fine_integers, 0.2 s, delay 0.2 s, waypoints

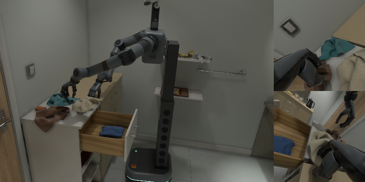R 493 162 970, 3 6 -100, 42 90 7, 44, tips 16 17 124, 26 77 124, 6 77 124, -15 77 121. L 617 389 1086, 0 0 -100, -97 26 0, 31, tips 17 -24 123, 26 -70 125, 6 -71 124, -15 -71 121. Base. Camera 37 1776 1735, 6 -92 -38, -99 -9 5
49312,16237,96974,6786,30527,1074,4354,1647,1686,12368,2626,7669,12445,560,7710,12394,-1525,7678,12121,61699,38933,108598,-19108,24928,-75,3057,1703,-2354,12340,2567,-7045,12450,560,-7076,12447,-1472,-7086,12102,0,0,0

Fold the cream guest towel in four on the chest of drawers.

49321,16302,96441,6814,30593,1100,4445,1639,1699,12369,2671,7758,12540,560,7705,12496,-1526,7684,12118,61716,38930,108590,-19156,24980,81,3013,1708,-2372,12355,2558,-7052,12448,560,-7094,12453,-1507,-7077,12106,-17,4,1
